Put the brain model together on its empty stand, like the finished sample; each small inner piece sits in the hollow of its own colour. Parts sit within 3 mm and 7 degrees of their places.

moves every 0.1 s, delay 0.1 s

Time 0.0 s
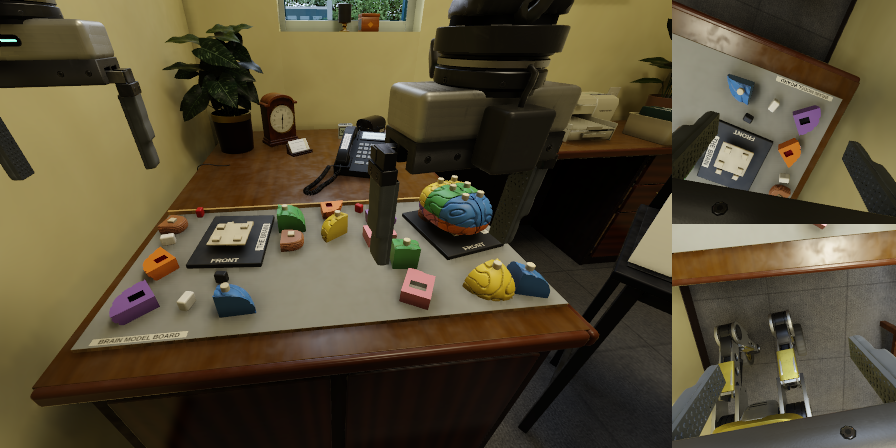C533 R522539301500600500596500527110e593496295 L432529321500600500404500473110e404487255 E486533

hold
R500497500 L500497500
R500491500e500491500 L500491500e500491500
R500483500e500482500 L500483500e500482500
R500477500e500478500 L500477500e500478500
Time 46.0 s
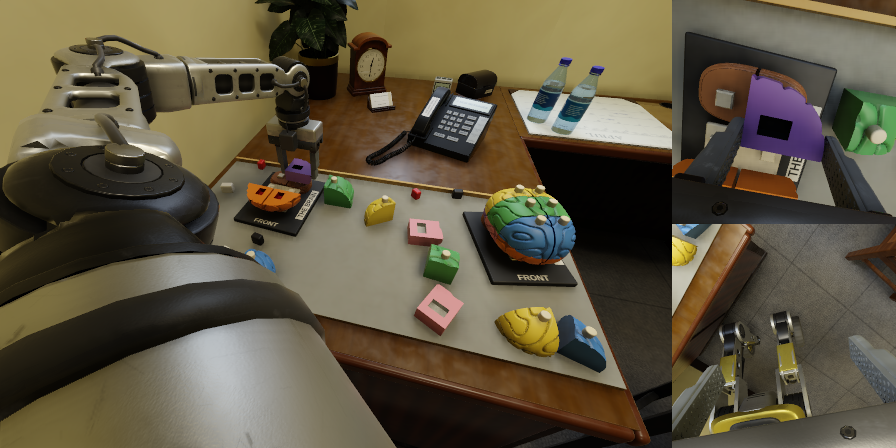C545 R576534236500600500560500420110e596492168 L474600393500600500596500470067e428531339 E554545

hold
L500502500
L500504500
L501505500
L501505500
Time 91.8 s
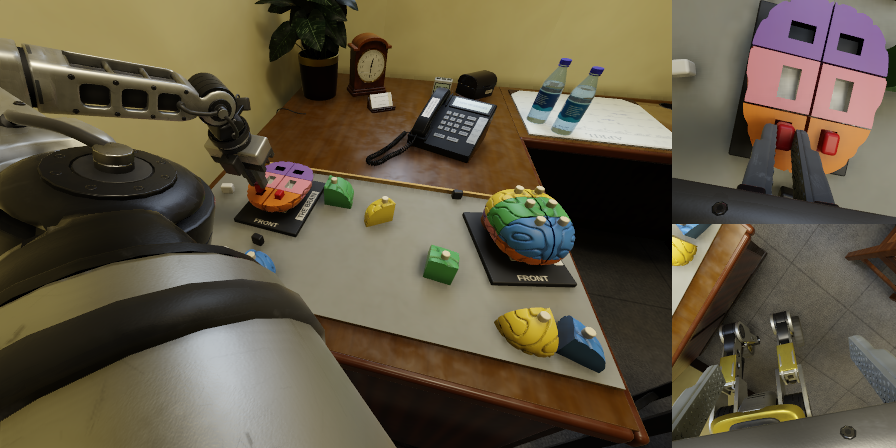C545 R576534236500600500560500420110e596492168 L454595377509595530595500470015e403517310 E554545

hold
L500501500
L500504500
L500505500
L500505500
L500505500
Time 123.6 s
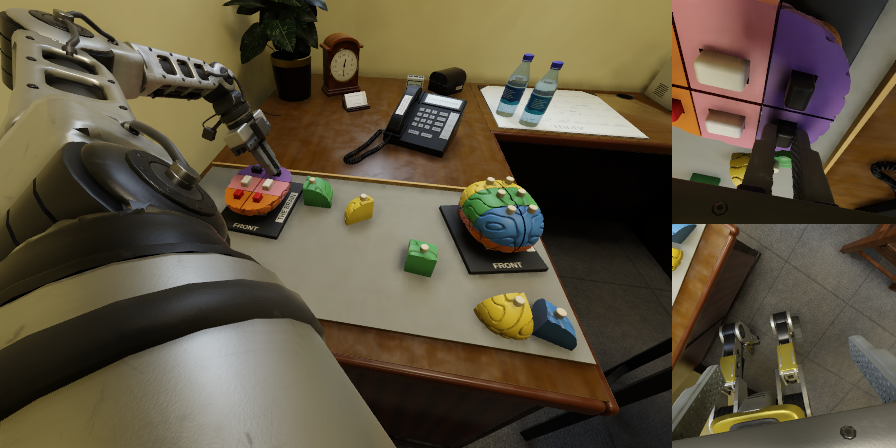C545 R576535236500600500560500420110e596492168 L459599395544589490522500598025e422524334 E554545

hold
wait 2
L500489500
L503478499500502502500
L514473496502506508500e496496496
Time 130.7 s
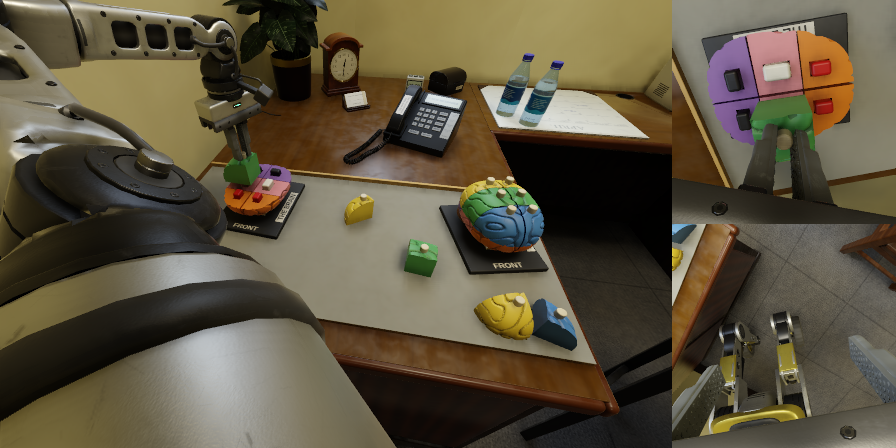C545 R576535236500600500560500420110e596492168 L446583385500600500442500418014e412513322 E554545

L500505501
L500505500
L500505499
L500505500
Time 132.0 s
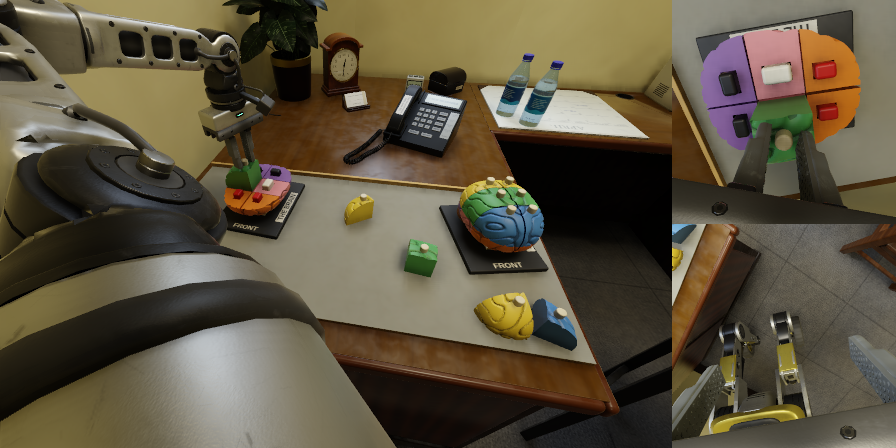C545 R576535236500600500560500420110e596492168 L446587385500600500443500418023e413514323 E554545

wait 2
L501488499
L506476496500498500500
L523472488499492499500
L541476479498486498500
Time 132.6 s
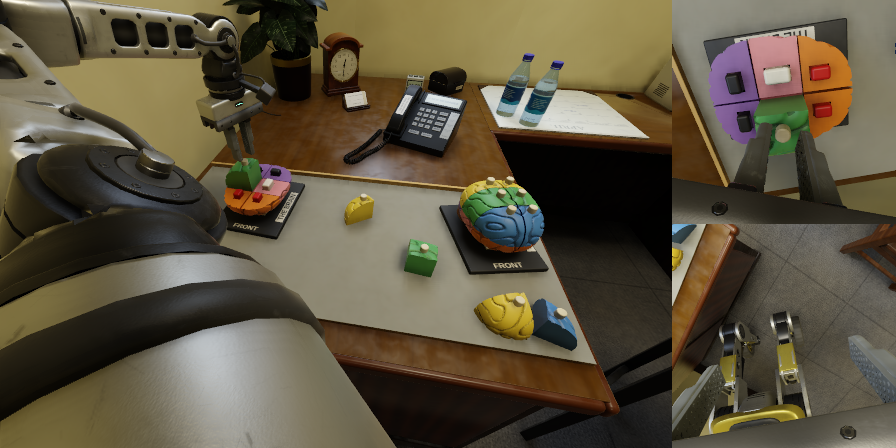C545 R576535236500600500560500420110e596492168 L448581383500600500445500416023e412513322 E554545

L551482473499482498500
L555488470499481498503
L557493470498481497500
L557497470499480497500e512519518
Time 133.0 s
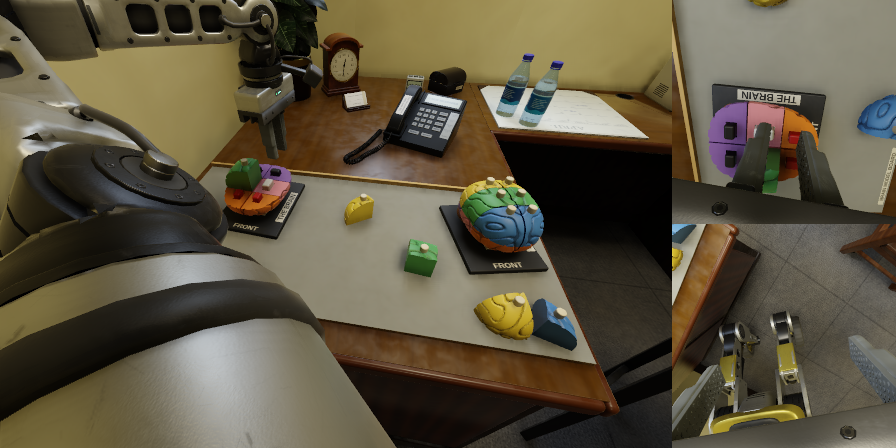C545 R576535236500600500560500420110e596492168 L471573372503600499469500405026e414513324 E554545

L557499470499480497500
L557501471499480496500
L556504471499479496500
L556505471500479497500
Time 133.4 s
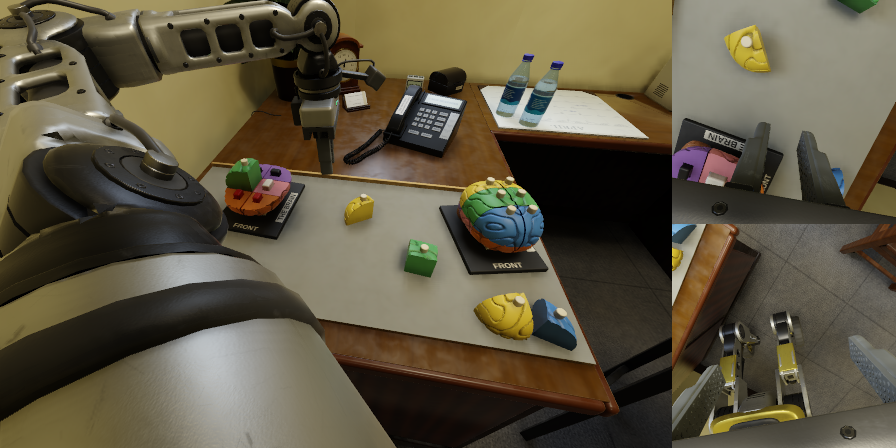C545 R576535236500600500560500420110e596492168 L496573359508600500499500400026e422523334 E554545

L556508471500480497500
L556511471500480497500
L554515472501481497500
L552519474501482497500
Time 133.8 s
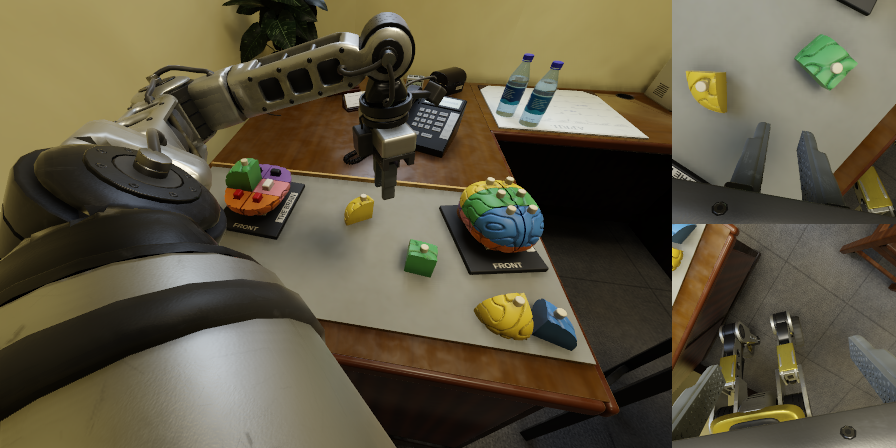C545 R576535236500600500560500420110e596492168 L521577347512599503529500404026e442542345 E554545

L543523478501485498500e543522502
L532525483501488498500
L518522490500493498500
L507518495500497499500
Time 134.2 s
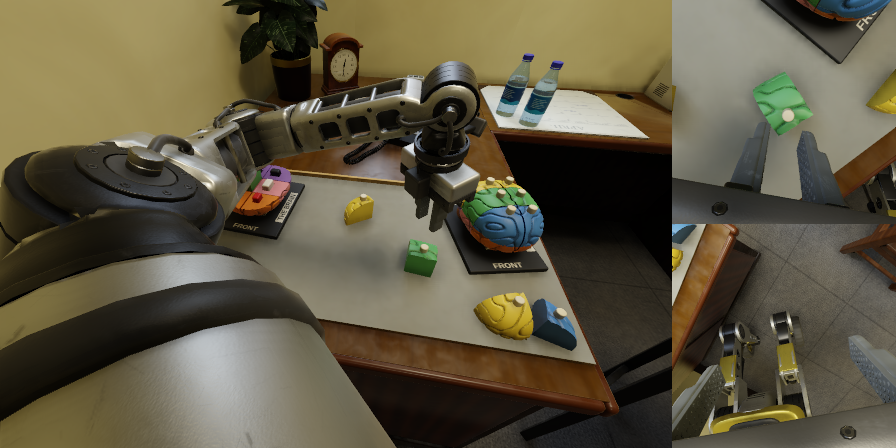C545 R576535236500600500560500420110e596492168 L538587339513599508548500412026e462553347 E554545

L502509499
hold
L500500500
hold
L500502500
L499509501
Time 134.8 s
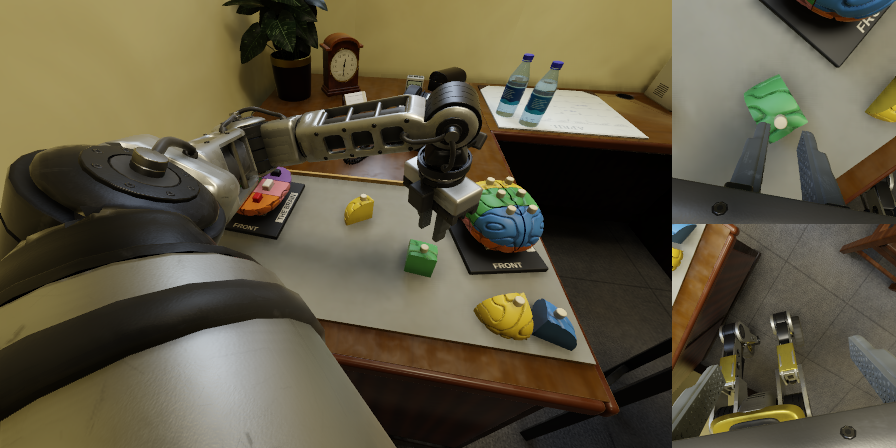C545 R576535236500600500560500420110e596492168 L539591338514599508549500413026e463555346 E554545

L499517501
L499522501500501500500
L500523501
L500518501
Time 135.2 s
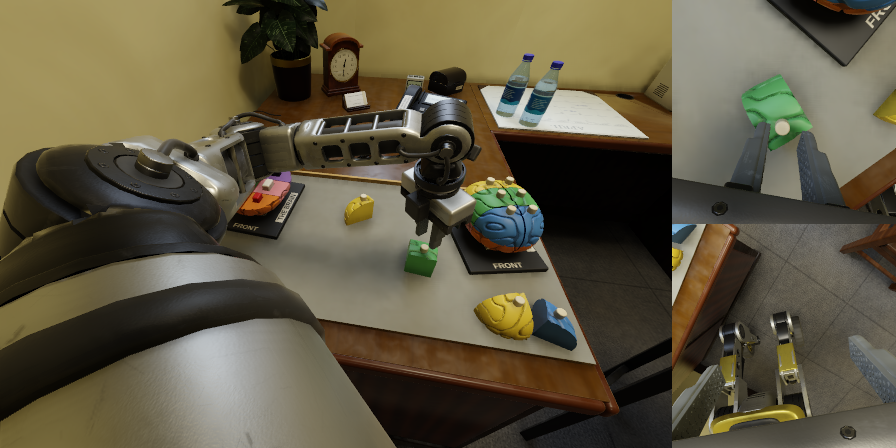C545 R576535236500600500560500420110e596492168 L539597338514599508548500413026e461557345 E554545

L500513500
L500507500
hold
hold
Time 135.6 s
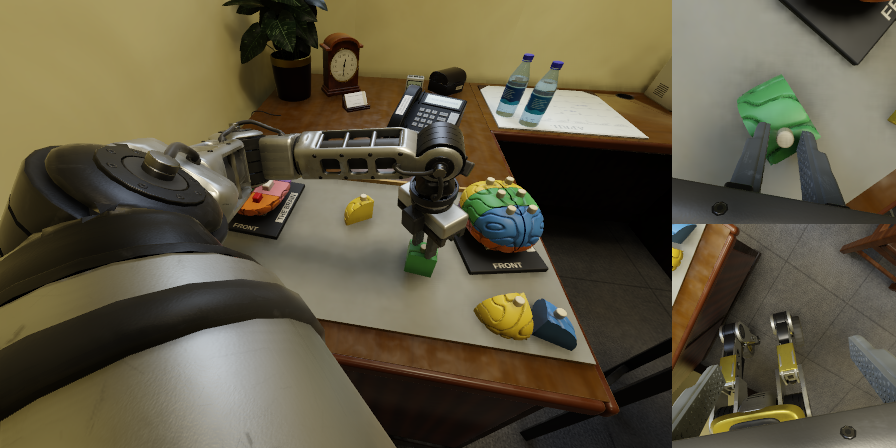C545 R576535236500600500560500420110e596492168 L539604339514599508548500412026e461559344 E554545

L500499499500500500474
hold
L500500500
hold
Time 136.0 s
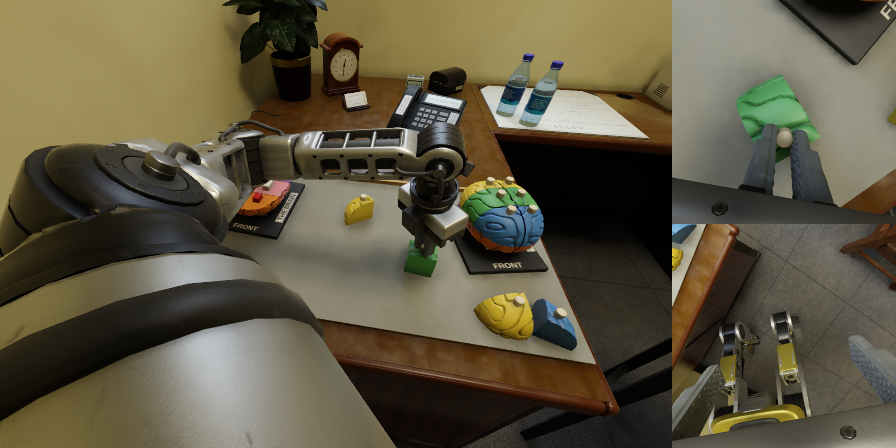C545 R576535236500600500560500420110e596492168 L539603338514599508548500412014e461559344 E554545

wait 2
L499487501
L497474502500502500500
L487463508500507500500
L475458514500514500500
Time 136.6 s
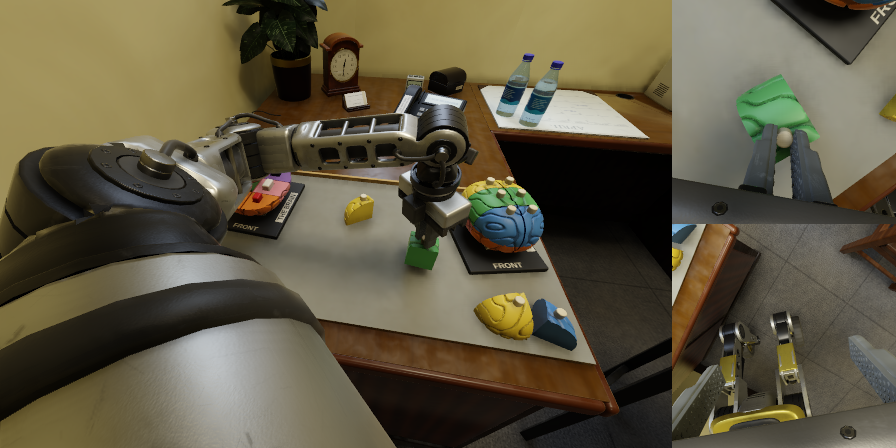C545 R576535236500600500560500420110e596492168 L538596339514599507546500411014e460557345 E554545

L464462520500520500500
L456470524500523500500
L452477527500525500500
L451481528500527500500
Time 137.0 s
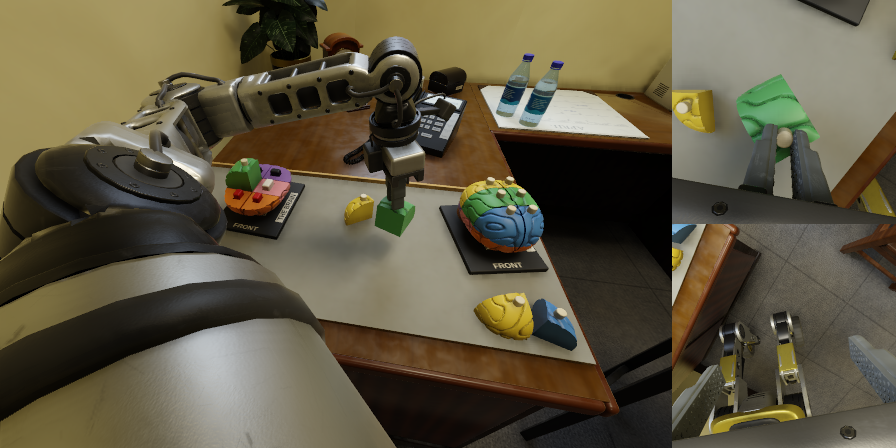C545 R576535236500600500560500420110e596492168 L521581348516599503517500401014e444544345 E554545

L450485529500527501500
L449489529500528501500
L449492529500528500500
L448495529501528500500
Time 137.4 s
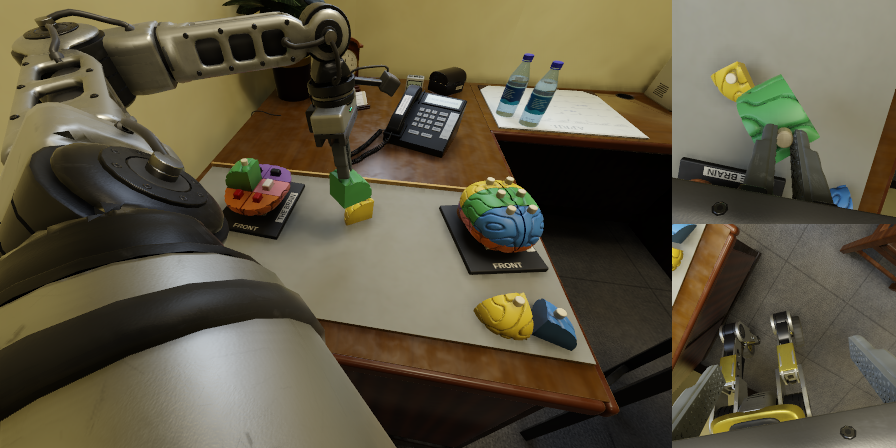C545 R576535236500600500560500420110e596492168 L498575360515599496475500403014e425526336 E554545

L447497529501529500500e483481482
L447500529500529501500
L449504529500528501500
L451508527501526500500
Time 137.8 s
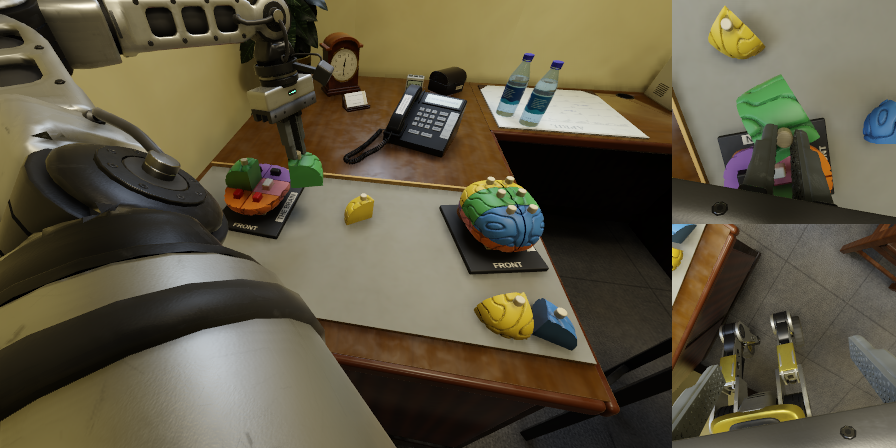C545 R576534236500600500560500420110e596492168 L475574373513599490437500422014e417516328 E554545

L459512522501522500500
L468514518501518501500
L481515511500512501500
L491513505
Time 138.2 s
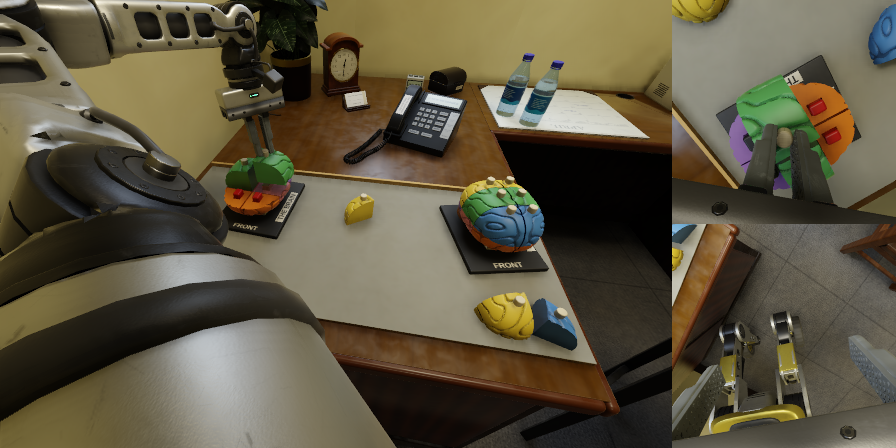C545 R576534236500600500560500420110e596492168 L458579381509599487417500444014e416515327 E554545

L497508502500502500500
hold
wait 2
L499500500
L497501500
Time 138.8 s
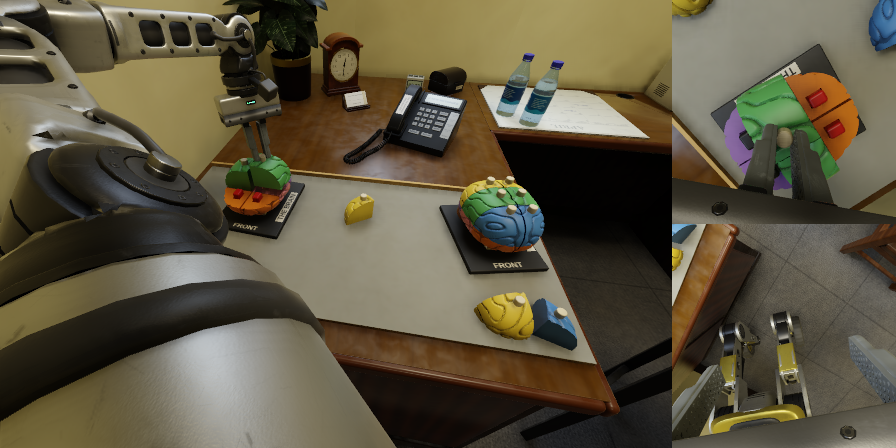C545 R576534236500600500560500420110e596492168 L457582382509599486415500447014e417516328 E554545

L496501501
L497502501
L498504500
L499505500
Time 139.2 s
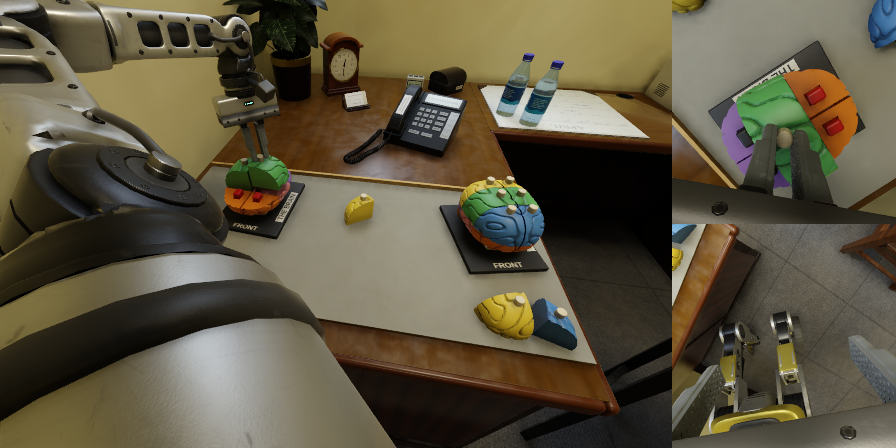C545 R576534236500600500560500420110e596492168 L455583383509599486415500447014e416516328 E554545

L500505500
L500505500
L500505500
L501505500
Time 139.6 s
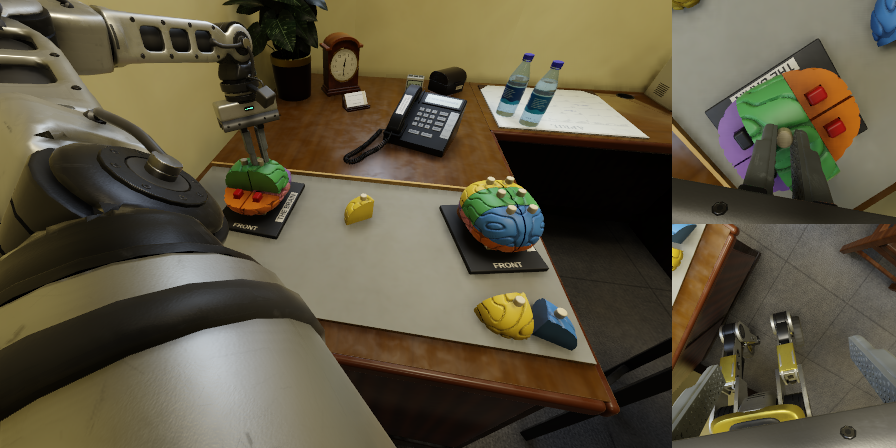C545 R576534236500600500560500420110e596492168 L455586382509599486415500447014e417516328 E554545

L501503500
L500501500
hold
hold
L500501500500500500510
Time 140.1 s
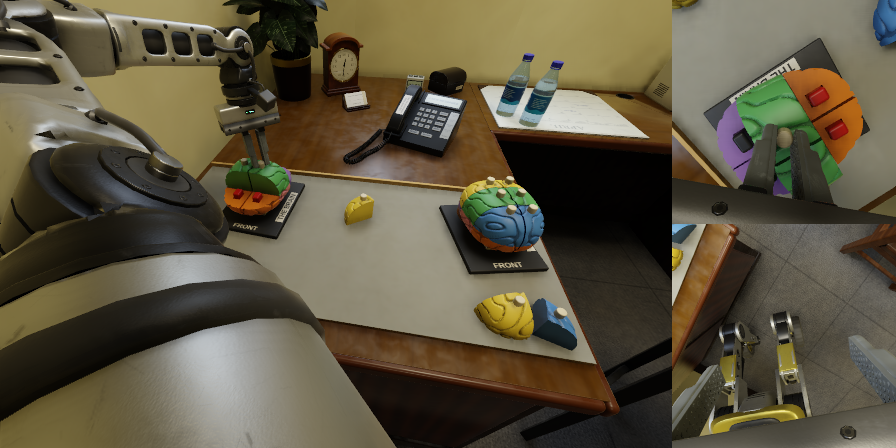C545 R576534236500600500560500420110e596492168 L455587383509599486415500447014e417517328 E554545

L500501500500500500509
L500501500
hold
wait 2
L502490500500499500500
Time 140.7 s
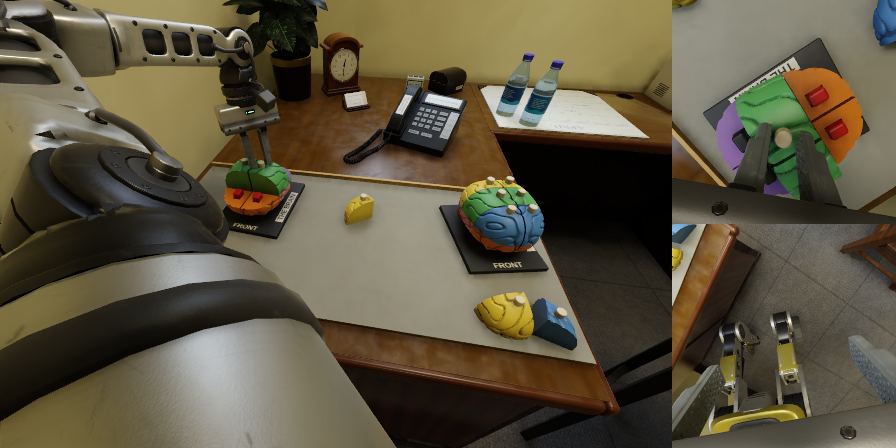C545 R576534236500600500560500420110e596492168 L455587383509599486415500447023e417517328 E554545

L506480499500497500500
L522477497500488500500
L541482495500478500500
L553490493500472500500
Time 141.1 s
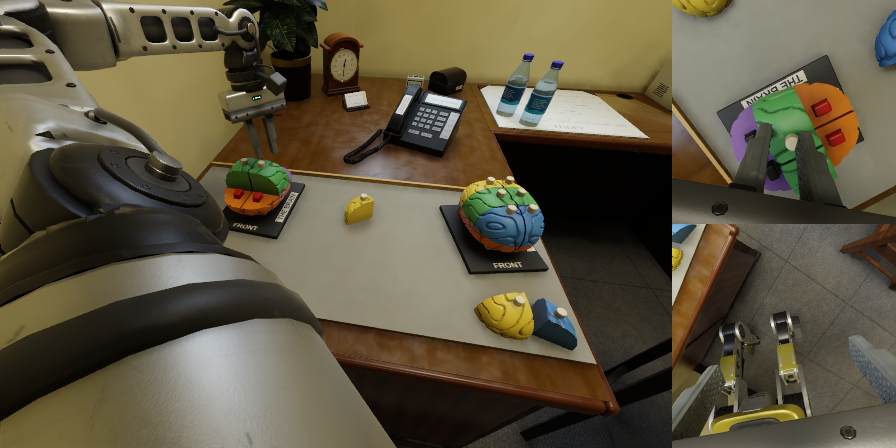C545 R576534236500600500560500420110e596492168 L462579382510599488423500436023e417516328 E554545

L558496493500469500503
L560501493500468500500
L560506492500468500500
L557512493500469500500
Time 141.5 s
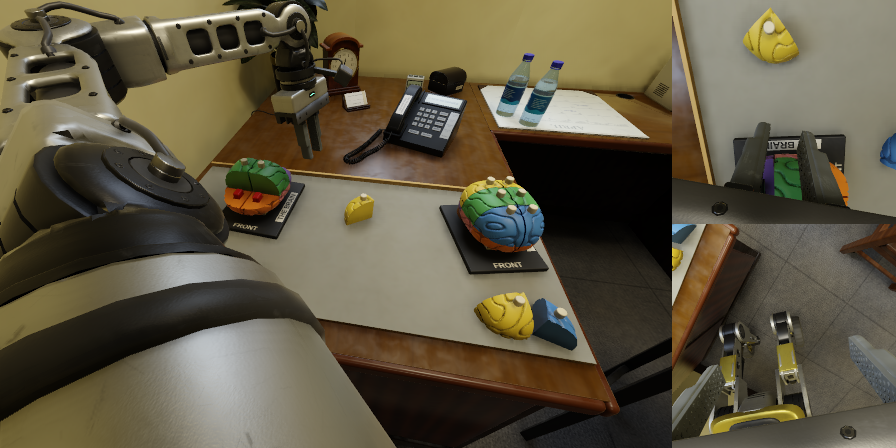C545 R576534236500600500560500420110e596492168 L488578379514599494460500409026e423524335 E554545

L553517494500471499500
L543521495500476499500e525523511
L530523496500483500500
L517520498500490500500
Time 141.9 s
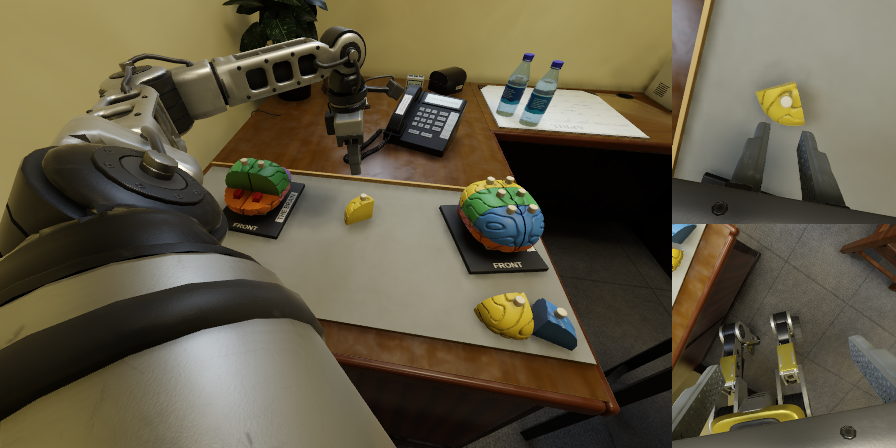C545 R576535236500600500560500420110e596492168 L509586377515599499498500400026e436538343 E554545

L507516499
L502509500500499499500
hold
hold
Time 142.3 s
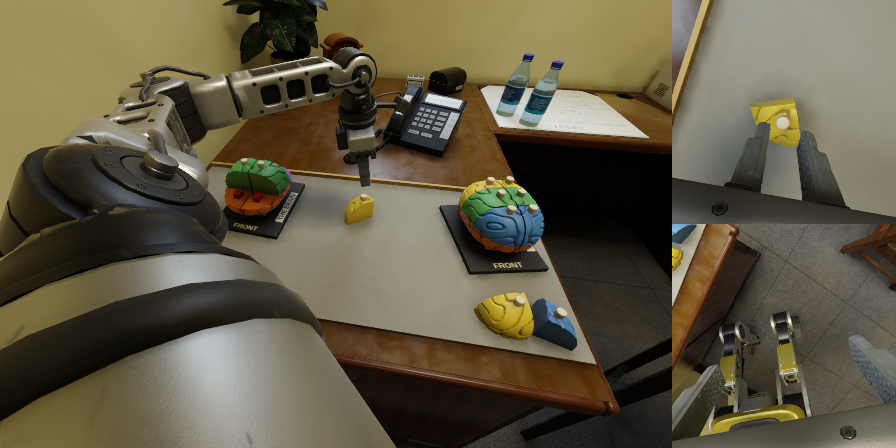C545 R576535236500600500560500420110e596492168 L512592377516599500504500400026e439542344 E554545

hold
L500509500
L500518499
L500523499
L500522500
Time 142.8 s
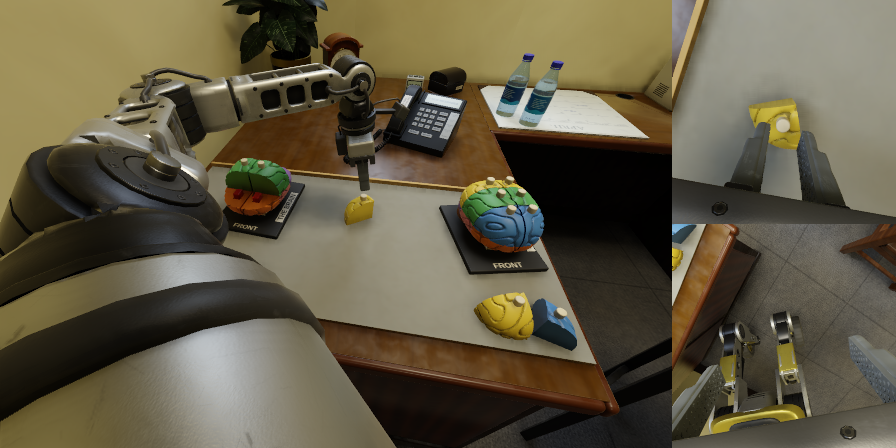C545 R576535236500600500560500420110e596492168 L512596377516599500504500400026e439542343 E554545

L501518500501499500500
L500513500
L500507500500500500500
hold
